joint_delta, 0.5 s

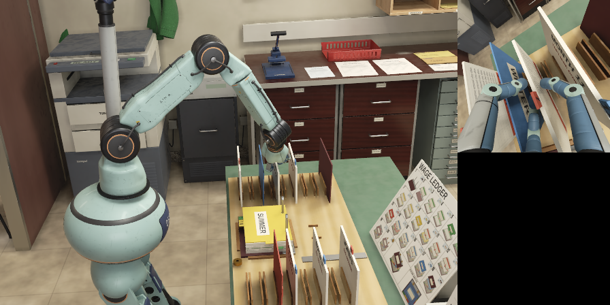R joints -10 42 105 68 42 13, 490 250 146, 2 65 -76, 50 -67 -55, 25, tips 0 -21 147, 18 10 147, -17 10 146. Torso joints 321. Base. Camera 309 -1528 1058, 1 90 -44, 100 -4 -5

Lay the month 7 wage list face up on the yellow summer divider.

R501504496501500498489t500505499i495497500m504498500 B500500500
